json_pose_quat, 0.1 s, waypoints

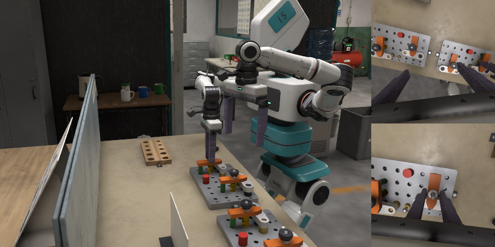R 466 94 943, 0 0 -100, -21 -98 0, 35. L 499 360 1126, 0 0 -100, 17 -99 0, 128. Base. Camera 1070 1177 1476, -40 -87 -30, -91 42 0
{"right": {"position": [0.466, 0.094, 0.943], "rotation": [0.001, -0.995, 0.105, 0.000], "gripper": 0.035}, "left": {"position": [0.499, 0.360, 1.126], "rotation": [0.000, -0.996, -0.085, 0.000], "gripper": 0.128}, "base": [0.000, 0.000, 0.000]}

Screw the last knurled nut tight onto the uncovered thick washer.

{"right": {"position": [0.463, 0.089, 0.980], "rotation": [0.002, -0.994, 0.111, -0.002], "gripper": 0.052}}
